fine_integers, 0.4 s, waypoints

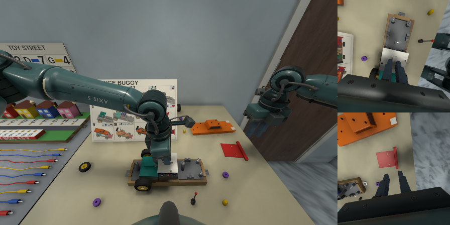R 420 -318 133, 1 0 -100, 2 -100 0, 25. L 338 5 99, 0 -14 -99, -100 0 0, 11. Base. Head 0 35. Camera 118 0 441, 82 0 -57, 0 -100 0
42041,-31849,13344,31399,315,133,2500,33791,544,9912,21443,-21466,1534,1082,0,0,0,9,6097

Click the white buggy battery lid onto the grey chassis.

42039,-31801,13340,31455,239,84,2500,33988,355,8511,21487,-21394,1651,0,-18,-6,-1,38,6104
